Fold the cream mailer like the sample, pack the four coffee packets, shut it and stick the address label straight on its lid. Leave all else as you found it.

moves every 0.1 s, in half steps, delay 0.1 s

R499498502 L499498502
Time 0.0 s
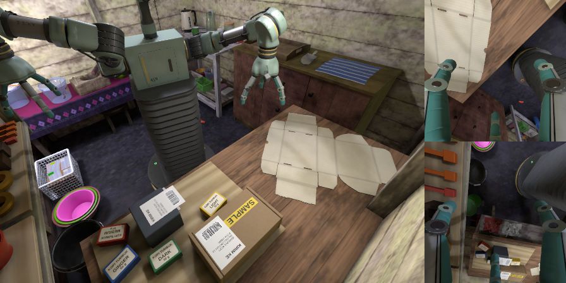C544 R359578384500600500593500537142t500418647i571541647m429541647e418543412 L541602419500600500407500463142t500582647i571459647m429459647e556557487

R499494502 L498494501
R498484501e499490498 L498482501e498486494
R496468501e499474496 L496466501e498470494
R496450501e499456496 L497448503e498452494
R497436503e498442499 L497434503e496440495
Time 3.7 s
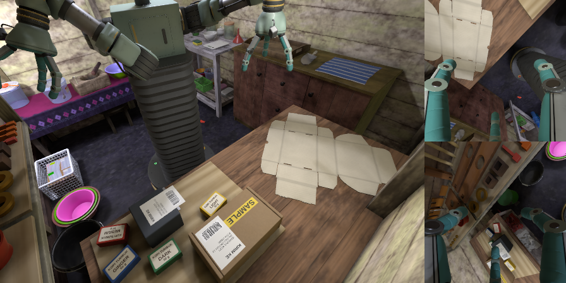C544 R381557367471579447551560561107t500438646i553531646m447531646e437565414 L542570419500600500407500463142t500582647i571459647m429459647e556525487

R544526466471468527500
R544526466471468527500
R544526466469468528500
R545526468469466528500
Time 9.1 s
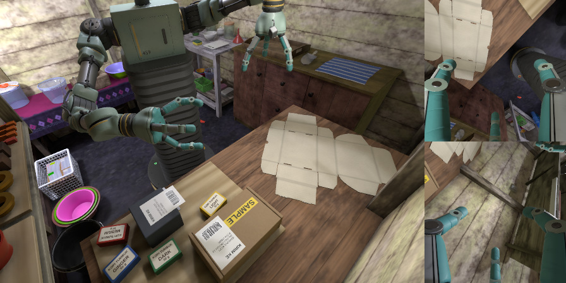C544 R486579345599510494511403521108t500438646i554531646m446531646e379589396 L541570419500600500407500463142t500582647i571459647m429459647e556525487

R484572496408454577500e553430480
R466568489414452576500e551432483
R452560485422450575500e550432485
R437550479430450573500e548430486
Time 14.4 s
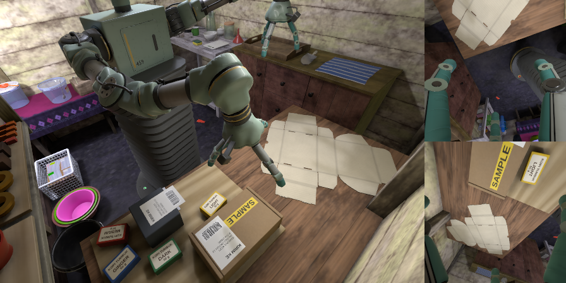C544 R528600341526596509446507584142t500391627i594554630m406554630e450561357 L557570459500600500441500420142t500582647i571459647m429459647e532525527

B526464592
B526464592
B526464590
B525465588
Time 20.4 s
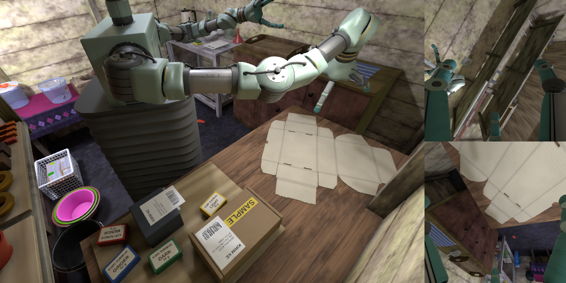C544 R602600413513596525403507522142t500391627i594554630m406554630e532561368 L569546499584477451543475587142t500582647i571459647m429459647e459581559

L498608486472504575500e502518493
L492622479485504577500e507508494
L483630478499504575500e511500495
L475636478513508571500e510490499
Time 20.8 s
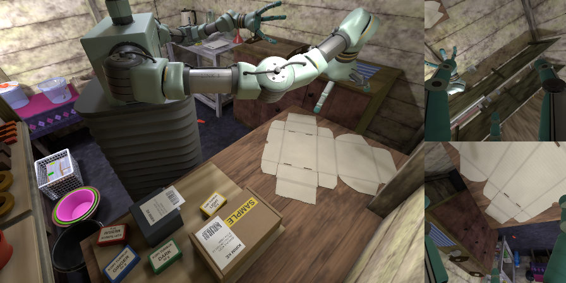C544 R602600413513596524403507522142t500391627i594554630m406554630e532561368 L569564497587505452548507587142t500582647i571459647m429459647e459583558

L466632483522510567500e513484500
L455624488529514562500e515482500
L448614493530514560500e516482499
L439604497531518555500e516484497
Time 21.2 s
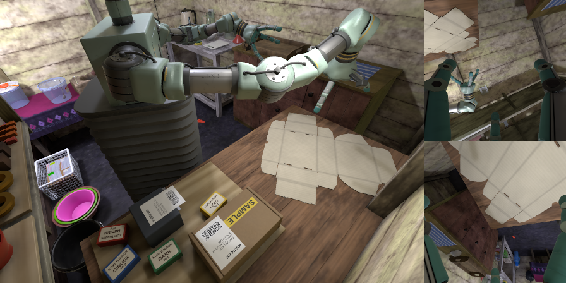C544 R602600413513596524403507522142t500391627i594554630m406554630e532561368 L564586495577540450548516586142t500582647i571459647m429459647e460581559

L435592498530518552500
L432580502526520546500
L430570504525520543500
L431560506523522541500
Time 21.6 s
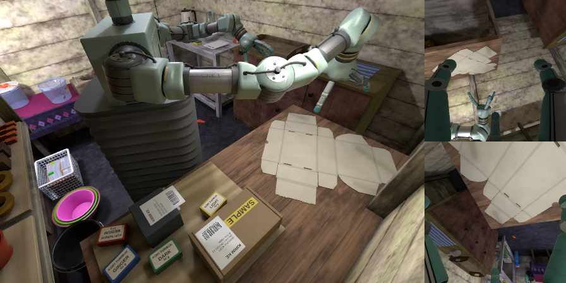C544 R602600413513596525403507522142t500391627i594554630m406554630e532561368 L554602495557566451552517584142t500582647i571459647m429459647e461578559

L431552508522522537500e513492496
L436542509520522534500
L440534509517520528500
L446528508516518525500
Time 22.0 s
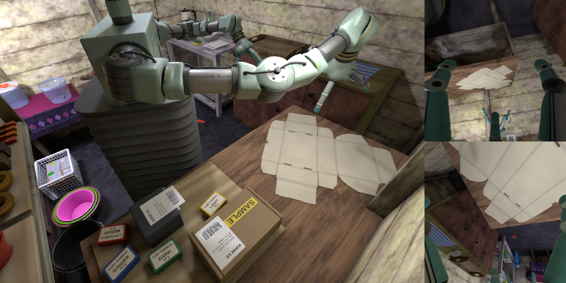C544 R602600413513596524403507522142t500391627i594554630m406554630e532561368 L543611496536581454558519579142t500582647i571459647m429459647e462576559

L452522508513516521500
L459516508512514519500
L464512506509512516500
L473508506508510512500
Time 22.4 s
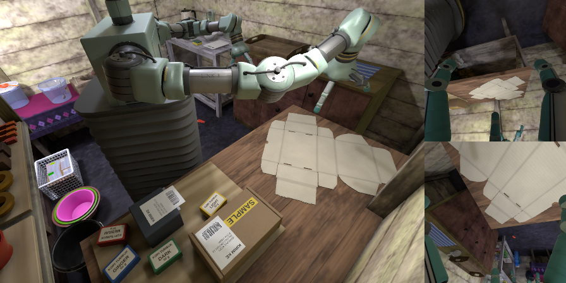C544 R602600413513596524403507522142t500391627i594554630m406554630e532561368 L535615498523588457562521576142t500582647i571459647m429459647e462574560

L478506502505508509500
L486502502
hold
L496498499
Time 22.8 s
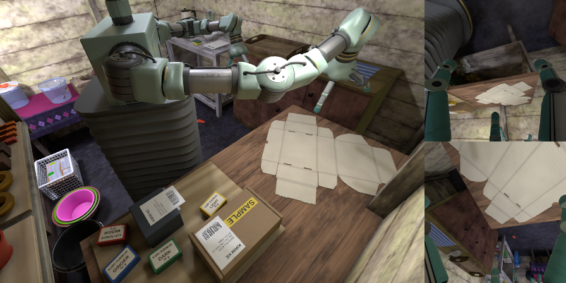C544 R602600413513596525403507522142t500391627i594554630m406554630e532561368 L532617499517590459564522573142t500582647i571459647m429459647e462574560

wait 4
L496494495
hold
hold
L497496497
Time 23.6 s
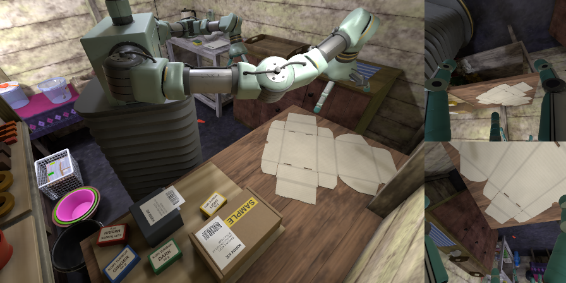C544 R602600413513596525403507522142t500391627i594554630m406554630e532561368 L531616499516590459564522573142t500582647i571459647m429459647e462573560

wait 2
Lt500501500
Lt500506497i505497497m495497497
Lt500516490i514492491m486492491
Lt500522484i521488485m479488485
Lt500522484i520489485m480489485
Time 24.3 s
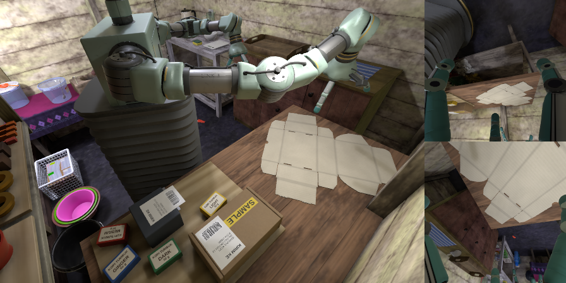C544 R602600413513596525403507522142t500391627i594554630m406554630e532561368 L531616499516590459564522573142t500592641i579454642m421454642e462573560

Lt500513489
Lt500505495i506496494m494496494
hold
hold
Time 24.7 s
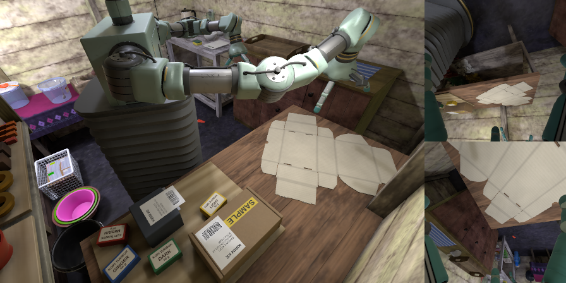C544 R602600413513596525403507522142t500391627i594554630m406554630e532561368 L531616499516590459564522573142t500609627i595445629m405445629e462573560

R485538484495504504500t500501500i499499501m501499501 L498516499502502501500
R476578468490506507500t500504503i495497505m505497505 L499536498
R467618453484510511500i498499502m502499502 L499554498
R466628450483510511500t500504502i495497504m505497504 L499562496500502500500
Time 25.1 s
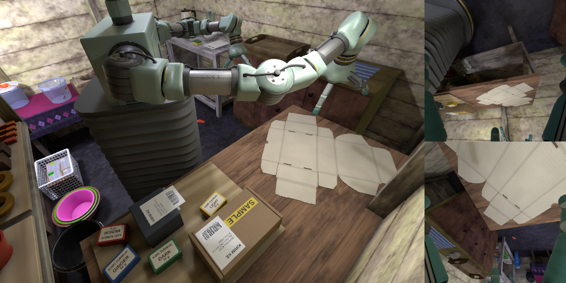C544 R600606410511597521403506524142t500393629i592553632m408553632e532567365 L531619499516590459565522573142t500609627i595445629m405445629e462575559

R464630450483510511500t500509506i487492509m513492509 L499562496
R462630451482510510500t500504504i498499501m502499501 L498562499500502500500
R463630453482510510500t500503502i498499501m502499501 L500562500500502500500
R465628452483512511500t500506504i493496503m507496503 L499562498500504500500
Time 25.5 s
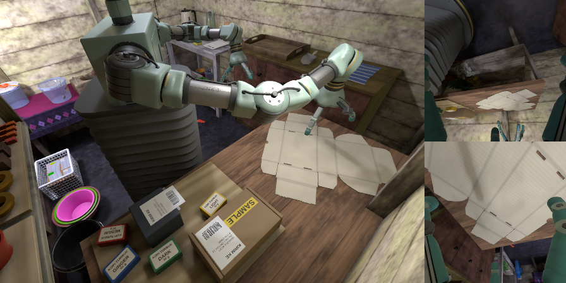C544 R595627403506599511404503529142t500400634i585549637m415549637e529578361 L532630499515590459565522572142t500609627i595445629m405445629e461581558

R469620457483510511500t500505503i494497503m506497503 L499562498
R472606462484510511500t500501502i499500500m501500500 L499562498
R479584473t500496498i506504495m494504495 L499562498502502499500
R486564479i507504495m493504495 L500558500502502499500
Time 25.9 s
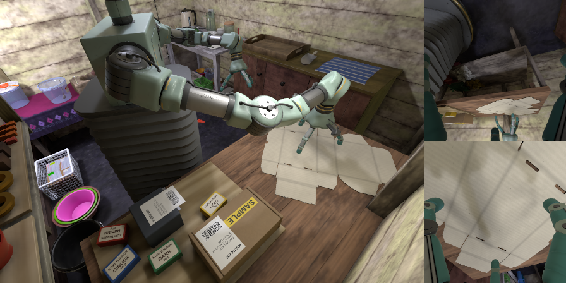C544 R591646396501600502406500534142t500403636i581547639m419547639e527586363 L532640499514590458567523571142t500609627i595445629m405445629e461586556

R490546488 L498542499
R494534493
R495520497
R492510502500502500500 L499504498
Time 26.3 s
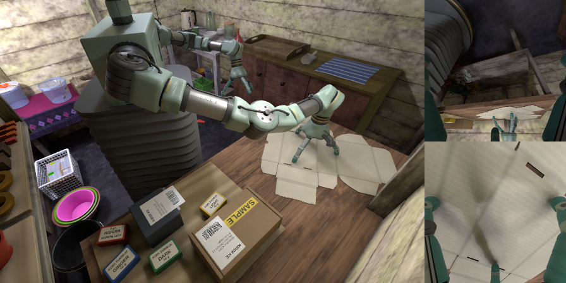C544 R590654394500600500406500535142t500400634i587551634m413551634e526589364 L532647499514590459567522571142t500609627i595445629m405445629e461589555

R480508518500510500500 L499520498
R466508539500522500500 L501540498
R453508558500530500500t500501501i498500501 L501558498
R445506568500534500500i497501501 L499564498e500542479
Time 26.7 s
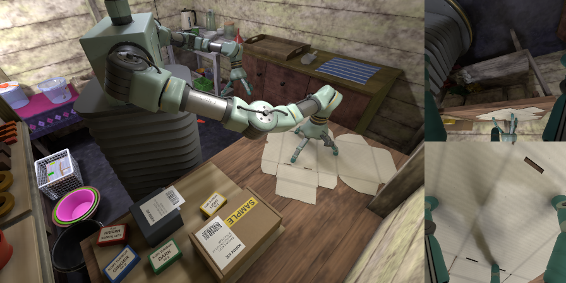C544 R588654397500600500408500540142t500398633i589549634m413550634e525590363 L532650499514590459567522571142t500609627i595445629m405445629e461591554

R442506571500536500500t500503502 L500566500
R442506571500536500500t500503502 L500564500
R442508571500536500500i496502501e494514516 L500546500
R442508571500536500500t500503502i496503501e496512520 L499526498
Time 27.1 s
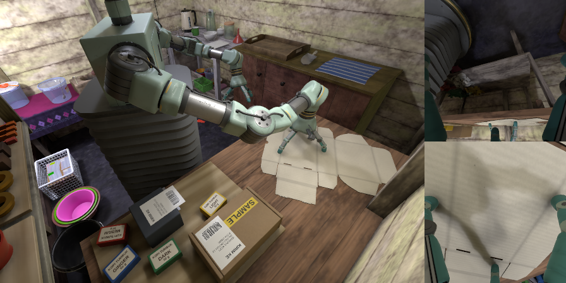C544 R580654407500600500417500556142t500398633i588548634m413550634e524593364 L532661499514590459567522571142t500609627i595445629m405445629e460597551

R442508571500536500500m501501500
R442508571500536500500t500503503i496504501m501501501
R442508571500536500500t500504503
R441506570500536500500i499501501
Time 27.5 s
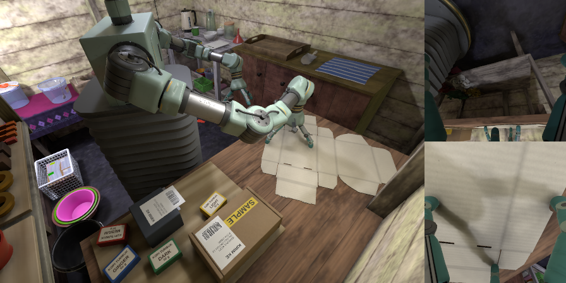C544 R572654417501600500429500571142t500398633i585552635m412550634e523595366 L532663499514590459567522571142t500609627i595445629m405445629e460598551

R441506570499534502500i500499500
R445504566501532502500t500506504
R458504548501524502500t500507504i499498501 L498496499
Rm502500501
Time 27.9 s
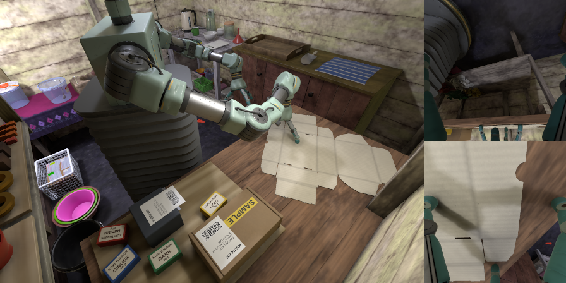C544 R564654428501600499443501582142t500398633i586551634m412551634e523595371 L532663499514590459567522571142t500609627i595445629m405445629e460598551

Rt500507504
R490504503
hold
hold
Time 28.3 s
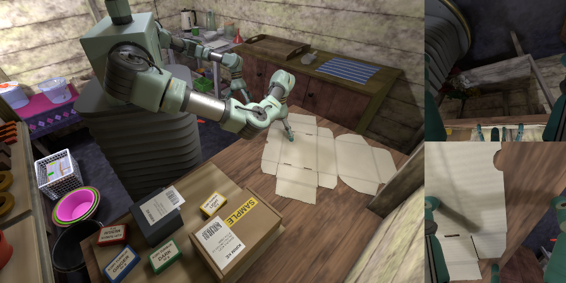C544 R563654430501600499446501584142t500399634i587550634m413551634e523596372 L532663499514590459567522571142t500609627i595445629m405445629e460598551

R493484490t500504502i497499502m501499501
R494464473502500501500t500506503i494497504m505497503
R495456441502494501500t500508505i490494507m509495506
R500456410504488499500t500504503i493496504m506496504
R500470381504482499500t500505503i492496504m507496504
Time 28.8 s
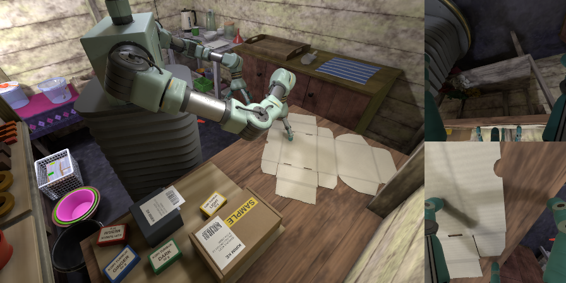C544 R562650426500600500445501584142t500406638i580546639m418547638e524593364 L532663499514590459567522571142t500609627i595445629m405445629e460598551

R501482362504480499500t500498500i503502499m498501500
R500490352504480501500t500498499i502501499m500500501
R501492348504480501500t500499500i504502499m498501499e461504382
R501492348502480499500t500502501i499499501m503498502e456504388
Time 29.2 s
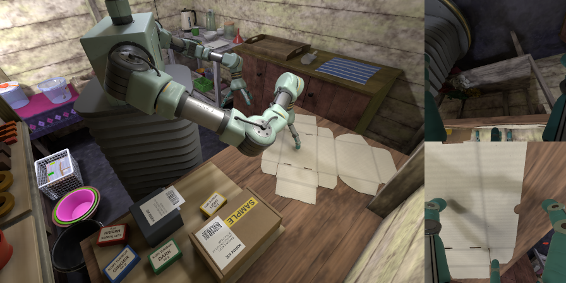C544 R563648405501600502437499578142t500405638i580546640m419547640e520593344 L532663499514590459567522571142t500609627i595445629m405445629e460598551

R501492348502478499500t500502502i501500501m500500501
R501492348502478499500t500502501i499499501m503498502
R501492349504480499500t500502502m501500501
R500496360504480499500t500503501i496498502m505498502
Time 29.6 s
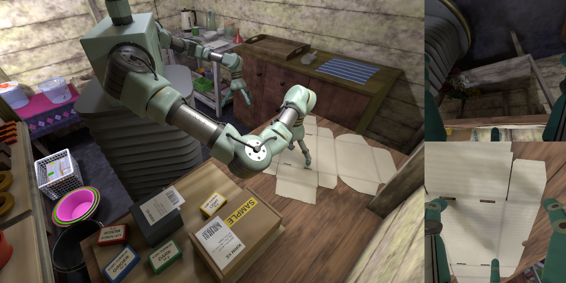C544 R563647381501600504428498570142t500408640i580546640m421545641e512592327 L532663499514590459567522571142t500609627i595445629m405445629e460598551

R498500375502482499500t500501501i500500501m499500500
R499506404502486499500
R499512434m498501499
R499520463
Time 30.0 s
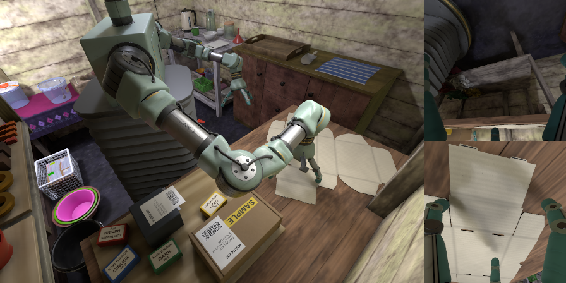C544 R564647363501600506422497563142t500409641i580546641m421545641e506591317 L532663499514590459567522571142t500609627i595445629m405445629e460598551

R499524484
R497528497
R498526501t500503502i496498502m503498502
R498516499t500504502i492496504m505497503
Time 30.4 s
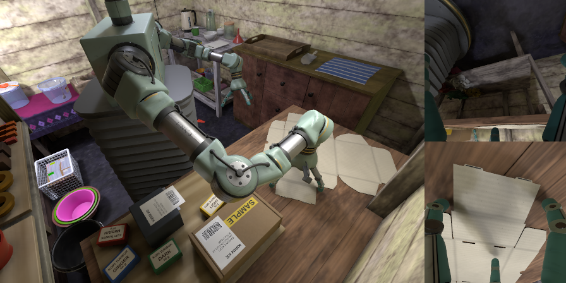C544 R564651359501600506422497562142t500409641i580546642m421546641e504593317 L532663499514590459567522571142t500609627i595445629m405445629e460598551

R497506497i494497503m503498502
R496504495t500505503i494496504m504498503
R496502493500500500500t500509504
R496502493t500508504i494496504m503498503
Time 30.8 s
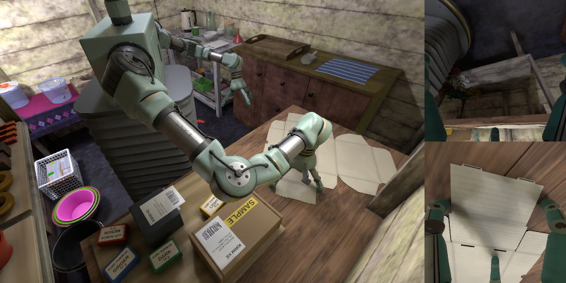C544 R564652359501600505422498562142t500411643i578546643m425543644e504594317 L532663499514590459567522571142t500609627i595445629m405445629e460598551

R495500491t500509504i492495504m505497502
Rt500511503m506497501
R496500493t500505502i493494503m506496501
Rt500497498i495496502m504498500
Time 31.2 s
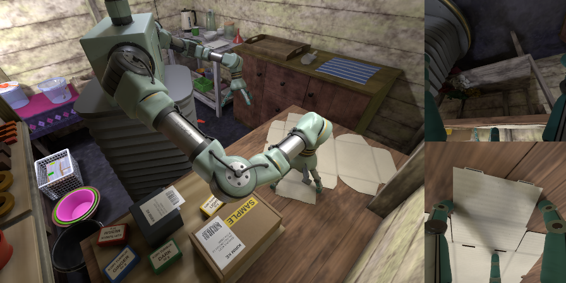C544 R564651358501600504422498562142t500416645i574544645m431540646e504593316 L532663499514590459567522571142t500609627i595445629m405445629e460598551

Ri497496502
Ri493495502
R497502497t500505503i498497502m505497502
Rt500512506i491493504m510494503
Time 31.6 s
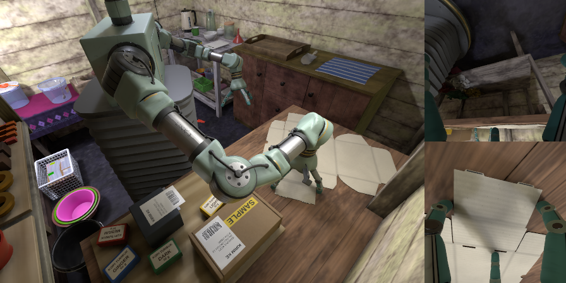C544 R564651358500600505422497562142t500413643i572543645m433539646e504593316 L532663499514590459567522571142t500609627i595445629m405445629e460598551

Rt500516506i487491506m513492503
R490502507502502499500t500515505i486490506m513493503
R477504521500506500500t500509503i492494504m507496501
R465506536500510500500t500508502m504498500
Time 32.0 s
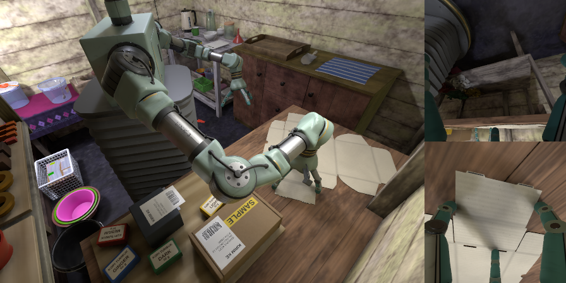C544 R564651357501600505422498563137t500419647i569541647m442534649e504593316 L532663499514590459567522571142t500609627i595445629m405445629e460598551

R455508547501514502500m503499500
R450510550502516501500t500508502i493498502m503499500
R451510552504516501500t500508502i491498502m504498500
R451510552504516501500t500510503i490498503m505497501
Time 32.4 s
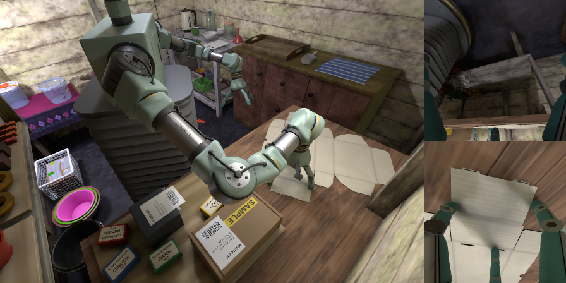C544 R559650363501600503426499568130t500420647i568536648m445531649e504593316 L532663499514590459567522571142t500609627i595445629m405445629e460598551

R451510552504516501500t500508502i493499502m502499500e494520508
R451510554504516499500t500506502i496501502m499501500
R451510554504516499500t500504501i498502500m497502499
R452510556504516499500t500503501i499503500m496503499
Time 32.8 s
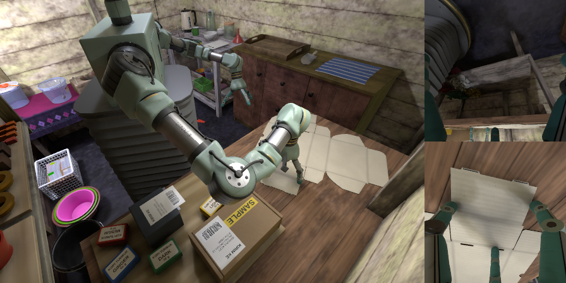C544 R552651370502600503432499574130t500420647i568536648m445531649e504594317 L532663499514590459567522571142t500609627i595445629m405445629e460598551

R452510556504516499500i499503500m495503499
R454508555504516499500t500503501i499503500
R453508553504518499500m497502499
R453508553504518499500i498503500
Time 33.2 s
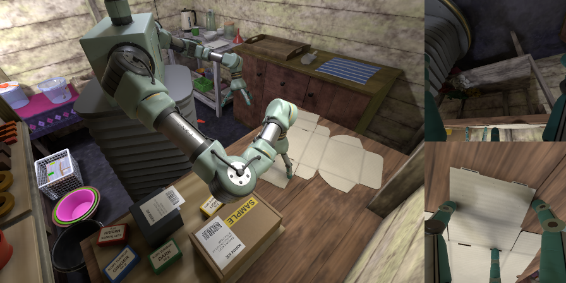C544 R546651378502600503438499579138t500417646i571537647m441533648e505595319 L532663499514590459567522571142t500609627i595445629m405445629e460598551

R453506553502518501500t500506502i496501501m500501500
R456506555502516501500t500507502i493500502m502499500
R456506555502516501500t500510503i490498503m506497501
R458506554504516499500t500511504i489497504m507496502
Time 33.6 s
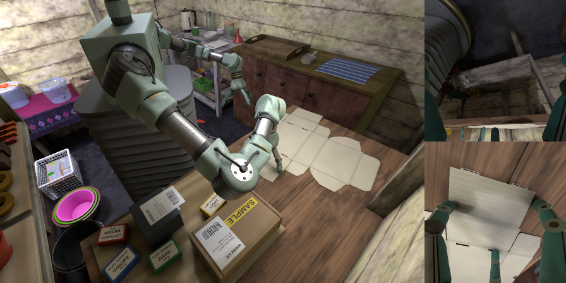C544 R540651386502600503445499584138t500417645i571538647m441534647e507596322 L532663499514590459567522571142t500609627i595445629m405445629e460598551

R456506557504516499500
R456508555504516499500i492499503m505497501
R456510557502516499500m503498500e508524535
R456510557502516499500t500510502i492499502m504498500
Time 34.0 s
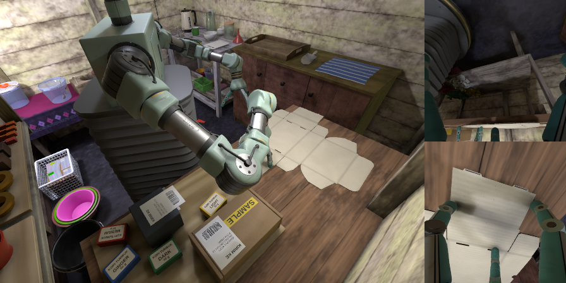C544 R534650394502600504452498588132t500418646i568536649m445532648e509597326 L532663499514590459567522571142t500609627i595445629m405445629e460598551

R458510556502516499500t500510503
R458510556501518498500t500510502i492500501m497502501
R458512556503518497500t500508501i495502500m494504500
R459512558503518497500t500506501i497503500m493505500
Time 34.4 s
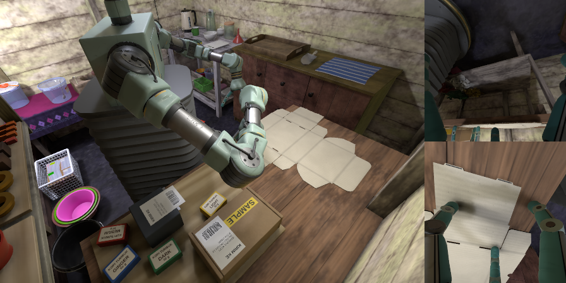C544 R529650402502600503459498591126t500423647i565532649m445531649e512598333 L532663499514590459567522571142t500609627i595445629m405445629e460598551

R459512558503516497500t500504500i499505499m494504499
R460510556503518497500t500501500i502506498m492505498
R458508556502516501500t500503501i503503498m493506498
R466506546502514501500t500505502m495505498
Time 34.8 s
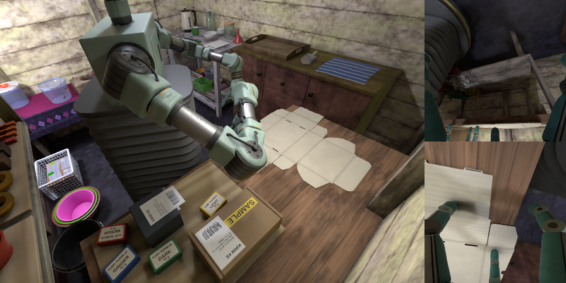C544 R524651410505600503467499594137t500418644i564537648m436536648e515599340 L532663499514590459567522571142t500609627i595445629m405445629e460598551

R474504531t500508503m496503498
Rt500511504m498502499
R489502505505502503500t500514505m500501500
Rt500516505m502499501
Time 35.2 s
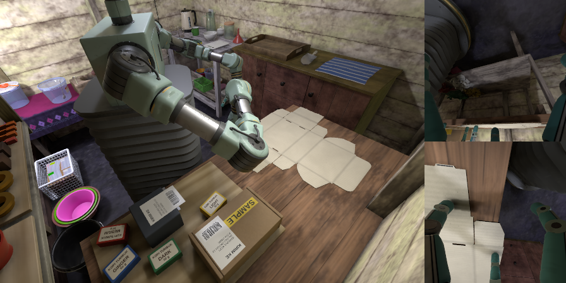C544 R521651415505600501472500596142t500415644i566538647m432540646e516599344 L532663499514590459567522571142t500609627i595445629m405445629e460598551

Rt500517505
R494500502t500515505i502501500m499500501
R499486496t500515505m499500500e495504489
R506470486t500513505i504502500m497502500
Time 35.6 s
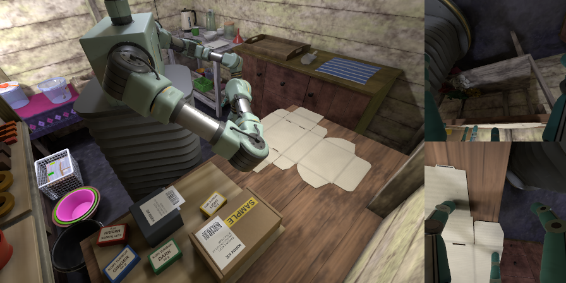C544 R521651415505600501472500596142t500418645i567539647m432539647e517599344 L532663499514590459567522571142t500609627i595445629m405445629e460598551

R521466467506500500500
R538468445508500498500t500500501i503502500m497502500
R549478427t500489497i503502499m497501499
R557488416507500496500t500487496m498501499
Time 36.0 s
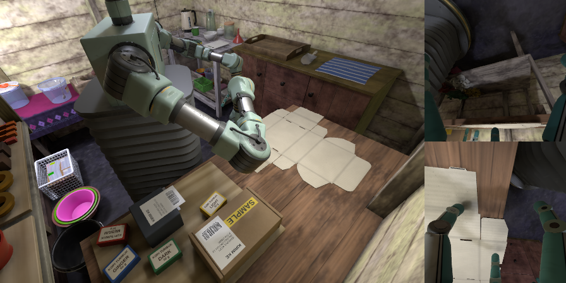C544 R524647410505600504472497596141t500428650i571541646m429542646e515596336 L532663499514590459567522571142t500609627i595445629m405445629e460598551

R557496416505498496500t500487495i503502498m497502498e460500428
R553502424505498494500e459506439
R541508440
R529512456
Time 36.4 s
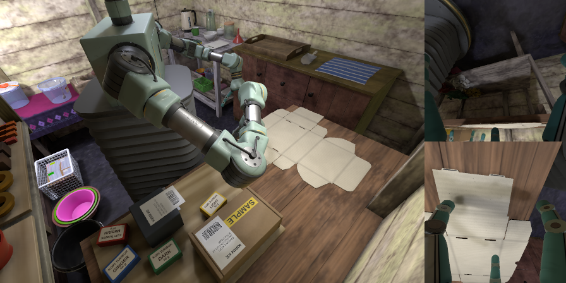C544 R534646398507600507471495596142t500414645i574543645m426543645e509596326 L532663499514590459567522571142t500609627i595445629m405445629e460598551

R515518475
R509520487
R503524495
R499522498500498500500
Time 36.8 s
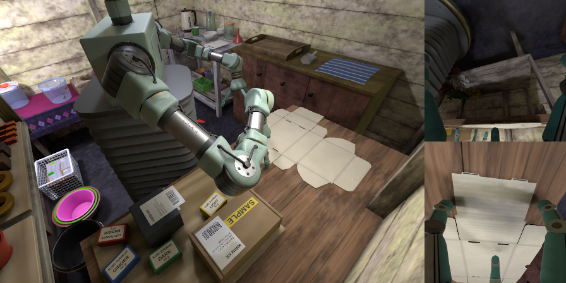C544 R537649394507599507471495595142t500413644i575543644m426543644e507598324 L532663499514590459567522571142t500609627i595445629m405445629e460598551

R494516502500488500500
R491508505500478500500
R487506506500468500500
R484506509502464499500t500502500
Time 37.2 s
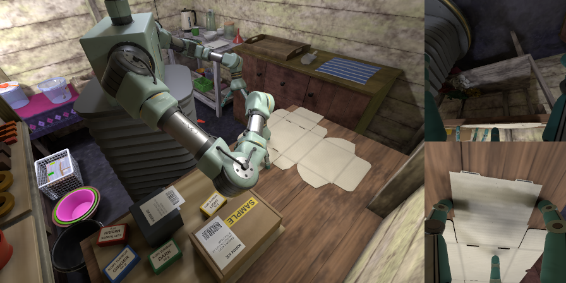C544 R536651394506600508465495594142t500412644i575545644m425543644e507599324 L532663499514590459567522571142t500609627i595445629m405445629e460598551

R481506514i500497501
R477504521501484498500i500496501
R475504528t500504502
R472506533501500498500t500505502i500497500
